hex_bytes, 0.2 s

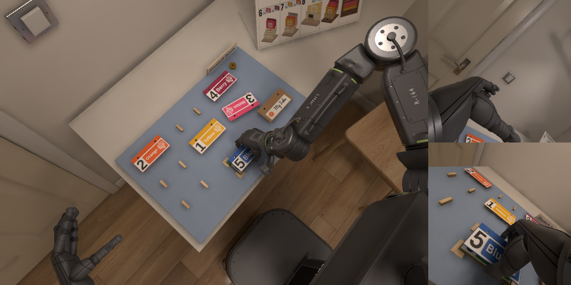R 123 825 259, 0 99 -12, -74 8 67, 33, tips 13 6 104, 13 67 105, 5 36 61, -8 34 55, -18 33 49. L -196 528 28, 46 -1 89, 89 -1 -46, 81, tips 13 10 103, 18 -89 104, 3 -89 105, -11 -90 102, -24 -88 86. Camera 868, 3 94 33, 100 -3 0

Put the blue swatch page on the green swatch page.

7FC8038268008008009EB8008008008008008008008008008008008008008008007FE7FD7FC800800800000800800800800800800800800800800800800800800800
